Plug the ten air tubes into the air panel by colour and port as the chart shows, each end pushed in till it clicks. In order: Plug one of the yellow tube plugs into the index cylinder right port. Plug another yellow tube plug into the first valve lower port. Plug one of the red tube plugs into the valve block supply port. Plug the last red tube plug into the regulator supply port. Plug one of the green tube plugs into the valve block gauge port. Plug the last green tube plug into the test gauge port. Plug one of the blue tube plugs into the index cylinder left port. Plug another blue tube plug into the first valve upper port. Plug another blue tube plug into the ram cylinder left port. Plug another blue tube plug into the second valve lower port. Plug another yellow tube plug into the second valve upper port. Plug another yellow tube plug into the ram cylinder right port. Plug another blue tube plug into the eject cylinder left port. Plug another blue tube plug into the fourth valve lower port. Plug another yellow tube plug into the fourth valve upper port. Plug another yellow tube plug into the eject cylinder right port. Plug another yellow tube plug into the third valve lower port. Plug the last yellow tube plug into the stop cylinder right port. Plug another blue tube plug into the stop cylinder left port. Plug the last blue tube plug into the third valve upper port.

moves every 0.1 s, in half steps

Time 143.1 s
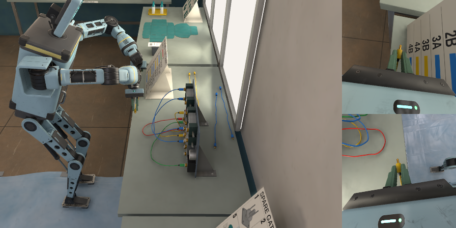C538 R450788639508577436401501488012e423711611 L450786761508577563599500488012e399708776

R506466482500468500500e512452468 L510442430500530500500e512468488
R510474480500466500500 L510446424502534500500e518468484
R510472478500466500500 L510446424500534500500e518470482
R508472478500466500500 L510446424500534500500
R506472480500464500500 L511446422500534502500
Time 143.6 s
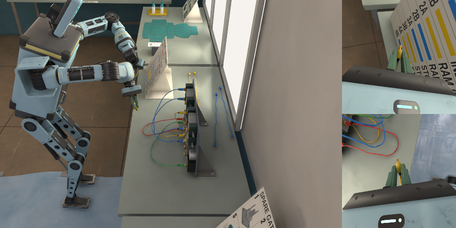C538 R452780634528577442410501457012e426699601 L453771741528577558590500457012e403700772

R506474480498464500500 L512446422500534502500
R508474480498466500500 L510448424500534500500e518470476
R508472482500466500500 L510448424500534500500e518466474
R508472482500466500500 L509446422500534500500e518470472
R506474480500466500500 L510446420500534500500e516470474
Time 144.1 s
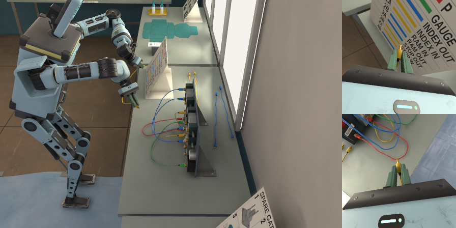C538 R454773628546576454429500430012e425689591 L456756720545577546572500430012e408692765

R508474480500466500500 L510446422500536500500e514466472
R506474482500466500500 L509448422498536500500e512468472
R506474482500464500500 L507448420498534500500e512470472
R506472482500464500500 L508446420500534500500e512470470
R506472482500466500500 L507446420500534500500e510468470
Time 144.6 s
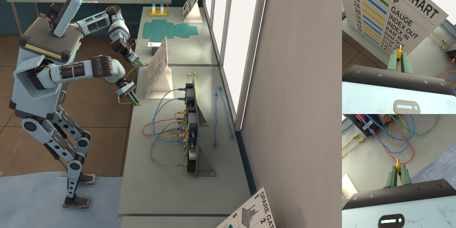C538 R455766624558576472456501410012e423680578 L458742698557577529545500411012e412684757

R506472482500466500500 L510446422500534500500e510470466
R504474482498466500500 L508446422500534500500e508472470
R502474482498466500500e476484436 L505446420500534500500e508474472
R504472484500466500500e474496428 L507444420498534500500e504470470
R502480484500468500500e474502432 L506458430500530500500
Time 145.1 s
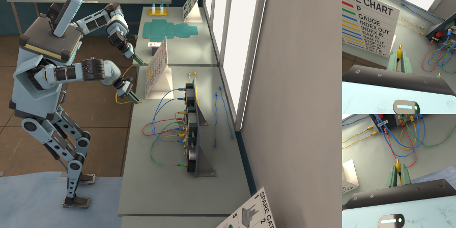C538 R456759619564577492487500401012e417675561 L460727677563577509515500401012e414676748

R504478488500474498500e476504442 L506460442500526498500
R502484492500482500500e482512454 L502472456500520500500
R500490494500486500500e486512468 L502478470498514500500
Re492506480 L502490484
R502498498 L502496496500502500500
